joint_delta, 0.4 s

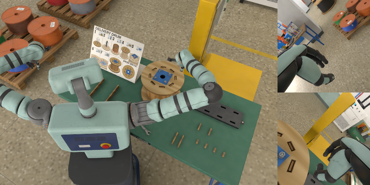R joints 26 115 -32 115 -121 64 -131, 403 -493 288, -2 3 -100, 84 -54 -3, 12, tips 14 22 91, 14 57 92, 6 37 62. L joints 102 93 -87 125 122 -127 160, 398 375 348, 0 0 -100, -41 -91 0, 27, tips 13 -20 104, 18 -59 105, 3 -59 105. Torso joints 346. Base. Camera -466 -208 1289, 57 -1 -82, -3 -100 -1

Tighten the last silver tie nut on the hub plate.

R690433325522501443378501t500500500i501500500m500500500 L500501500501500499500501t500500500m500501500 B500500500
